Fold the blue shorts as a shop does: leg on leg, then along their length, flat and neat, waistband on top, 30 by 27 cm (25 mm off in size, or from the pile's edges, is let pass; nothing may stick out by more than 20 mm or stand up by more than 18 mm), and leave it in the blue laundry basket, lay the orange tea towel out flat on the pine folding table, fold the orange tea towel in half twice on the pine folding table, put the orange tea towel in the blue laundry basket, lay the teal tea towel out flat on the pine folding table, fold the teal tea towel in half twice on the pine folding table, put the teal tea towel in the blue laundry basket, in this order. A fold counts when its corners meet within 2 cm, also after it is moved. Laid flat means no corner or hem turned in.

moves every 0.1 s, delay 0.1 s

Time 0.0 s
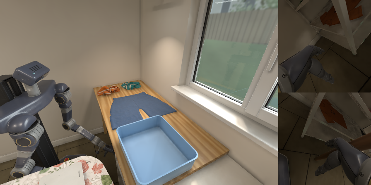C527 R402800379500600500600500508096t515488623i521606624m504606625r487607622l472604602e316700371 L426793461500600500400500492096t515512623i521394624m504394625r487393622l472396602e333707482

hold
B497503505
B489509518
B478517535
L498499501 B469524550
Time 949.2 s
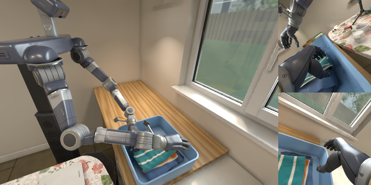C527 R546641364532591527591463516077t515501624i521592625m504593625r487592621l472594607e429608350 L489672386503589455468544584055t515488624i521418625m504418625r487417622l473415609e438606487

L499502498
L500501498
L500501498
L500500498
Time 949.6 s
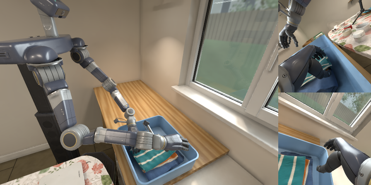C527 R546641364532591527591463516077t515501624i521592625m504593625r487592621l472594607e429608350 L489673385503589455467544584055t515488624i521418625m504418625r487417622l473415609e438606484

L500500498
L500499497
L500499497
L500500497
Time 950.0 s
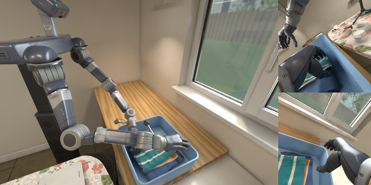C527 R546641364532591527591463516077t515501624i521592625m504593625r487592621l472594607e429608350 L490673383503589455468544584056t515488624i521418625m504418625r487417622l473415609e438605482

L499499497
L499499498
L499499497
L498499497
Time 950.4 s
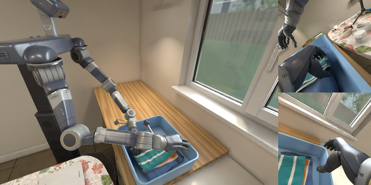C527 R546641364532591527591463516077t515501624i521592625m504593625r487592621l472594607e429608350 L490674382503589455467544584056t515488624i521418625m504418625r487417622l473415609e438605480

L498499497
L498499498
L497498498
L496498498
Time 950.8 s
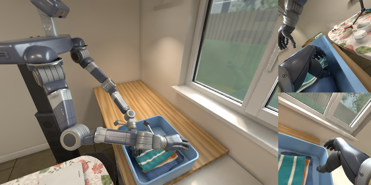C527 R546641364532591527591463516077t515501624i521592625m504593625r487592621l472594607e429608350 L489673380503589455467544584056t515488624i521418625m504418625r487417622l473415609e438605479

L495499499
L495498499
hold
L498499500
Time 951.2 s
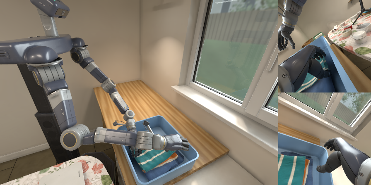C527 R546641364532591527591463516077t515501624i521592625m504593625r487592621l472594607e429608350 L488673379503589454468544584056t515488624i521418625m504418625r487417622l473415609e438605479

hold
L498499501
hold
Lt500496500i500504500m500504500r500504500l500506500
L498499502t500495500i500505500m500505500r500505500
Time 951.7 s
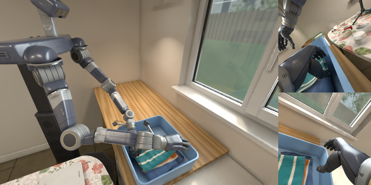C527 R546641364532591527591463516077t515501624i521592625m504593625r487592621l472594607e429608350 L488673379503589455468544584056t515488624i521418625m504418625r487417622l473415609e438605479

Lt500495500i500505500m500505500r500505500l500506500
L498499503t500496500i500505500m500505500r500505500l500506500
L497499504t500496500i500504500m500505500r500505500l500506500
L497499504i500504500m500505500r500505500l500506500
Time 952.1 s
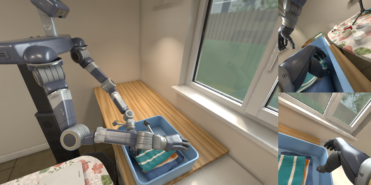C527 R546641364532591527591463516077t515501624i521592625m504593625r487592621l472594607e429608350 L487673379503589455467544584044t515483624i521424625m504424625r487424622l473424609e438606481

L497499503t500496500i500504500m500505500r500505500l500505500
L497499503t500496500i500504500m500505500r500505500l500505500
L498499503t500496500i500504500m500505500r500505500l500505500
L498499503t500496500i500504500m500505500r500505500l500505500
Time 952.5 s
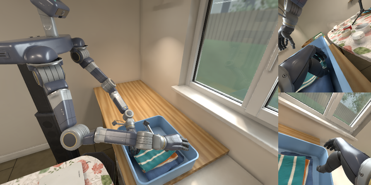C527 R546641364532591527591463516077t515501624i521592625m504593625r487592621l472594607e429608350 L487673380503589455468544584034t515478624i521429625m504430625r487430622l472431609e437606482

L497499503t500496500i500504500m500505500r500505500l500505500
L497499503t500496500i500504500m500505500r500505500l500505500
L498499503t500496500i500504500m500505500r500505500l500505500
L498499503t499496500i500504500m500505500r500505500l500504500
